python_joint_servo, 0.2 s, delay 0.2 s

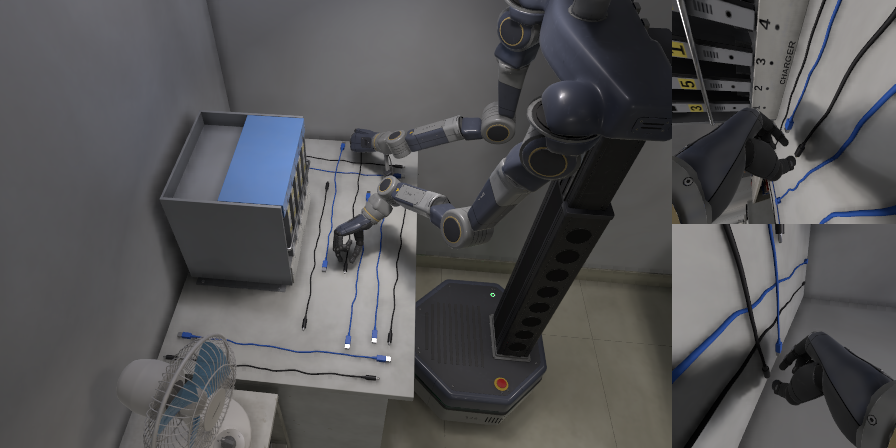R joints 45 4 -38 57 -81 -29 37, 469 -407 36, 6 -79 -61, 100 7 1, 9, tips 15 30 124, 15 63 126, 6 43 74, -9 40 66, -21 39 59. L joints -21 24 -41 42 -39 -73 60, 474 86 36, 2 64 -77, -100 2 -2, 8, tips 15 -30 124, 15 -63 125, 6 -44 74, -10 -40 66, -22 -39 60. Torso joints 738. Base. Camera 384 950 1234, 9 -63 -77, -99 -11 -2
right.servo_j([0.781, 0.071, -0.661, 0.986, -1.420, -0.509, 0.639])
right.gripper.move(0.009)
right.move_thumb(0.015, 0.030, 0.124)
right.move_index(0.015, 0.063, 0.126)
right.move_middle(0.006, 0.043, 0.074)
right.move_ring(-0.009, 0.040, 0.066)
right.move_little(-0.021, 0.039, 0.059)
left.servo_j([-0.373, 0.420, -0.707, 0.730, -0.681, -1.279, 1.044])
left.gripper.move(0.008)
left.move_thumb(0.015, -0.030, 0.124)
left.move_index(0.015, -0.063, 0.125)
left.move_middle(0.006, -0.044, 0.074)
left.move_ring(-0.010, -0.040, 0.066)
left.move_little(-0.022, -0.039, 0.060)
torso.move(0.738)
base.move(0.000, 0.000, 0.000)

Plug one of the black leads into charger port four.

right.servo_j([0.716, 0.143, -0.711, 0.806, -1.562, -0.584, 0.898])
right.move_index(0.016, 0.063, 0.125)
right.move_middle(0.006, 0.043, 0.075)
left.servo_j([-0.447, 0.469, -0.702, 0.564, -0.655, -1.213, 1.140])
left.gripper.move(0.009)
left.move_index(0.015, -0.064, 0.125)
left.move_little(-0.021, -0.039, 0.059)
